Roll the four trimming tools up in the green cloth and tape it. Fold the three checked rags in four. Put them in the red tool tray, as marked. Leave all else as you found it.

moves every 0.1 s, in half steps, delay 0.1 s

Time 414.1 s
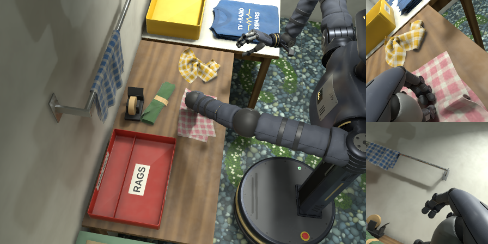C557 R574780526416546471450413505046t514517624i524577626m507577626r490540566l479540559e649710564 L527827478499600498486498401007t515463623i523442624m506441624r490459563l479461558e559736401

Lt500514502i501488502r500500502
Lt499514502i501487502m500491502r500501501
Lt500510500i500487501m501490501r500501501
Lt500506500i500489501m501491501
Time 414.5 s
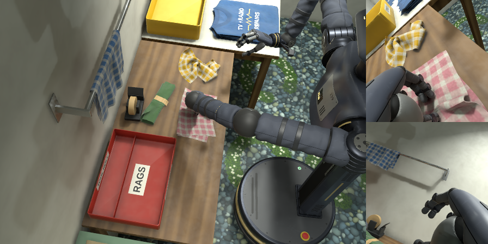C557 R574780526416546471450413505046t514517624i524577626m507577626r490540566l479540559e649710564 L527827478499600498486498401030t515479625i524434625m506434625r490460566l478461560e559735401

Lt500502500i500491501
Lt500492499i500499500m500501500
L502506500t501484498i500505500m499506499r500499498l501500498
Lt501479496i500509499m499509498r500500497
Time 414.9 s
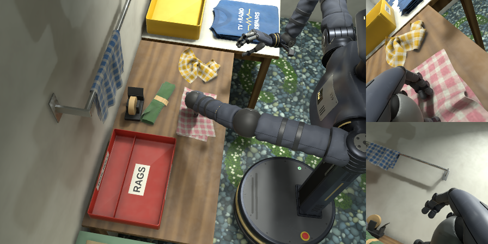C557 R574780526416546471450413505046t514517624i524577626m507577626r490540566l479540559e649710564 L527827478499600498486498401037t515481625i523429625m507429625r490460566l478461560e559735401

Lt501482495i500509498m500509497r500500497l501500497
L500508498t501489497
L500508498t500499500i500501500m500501500
Lt499511503i500495501m500494502r500500502l500500502
